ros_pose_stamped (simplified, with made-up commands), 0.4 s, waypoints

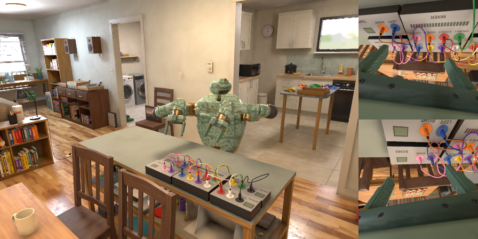R 622 -155 227, 58 5 -82, -7 100 2, 101. L 629 101 236, 45 -32 -83, 59 81 1, 110. Base. Camera 1949 523 758, -87 -41 -28, -42 90 -3
right_pose: {position: {x: 0.6219, y: -0.1552, z: 0.2271}, orientation: {x: -0.029, y: 0.952, z: 0.018, w: 0.303}}
right_gripper: {position: 0.1006}
left_pose: {position: {x: 0.6291, y: 0.1012, z: 0.2359}, orientation: {x: 0.300, y: 0.909, z: -0.085, w: 0.275}}
left_gripper: {position: 0.1100}
base: {forward: 0.0000, left: 0.0000, turn_left: 0.000}

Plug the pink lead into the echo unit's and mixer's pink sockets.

right_pose: {position: {x: 0.6037, y: -0.1560, z: 0.2428}, orientation: {x: -0.029, y: 0.954, z: 0.019, w: 0.297}}
right_gripper: {position: 0.1100}
left_pose: {position: {x: 0.6144, y: 0.1128, z: 0.2512}, orientation: {x: 0.299, y: 0.910, z: -0.084, w: 0.275}}
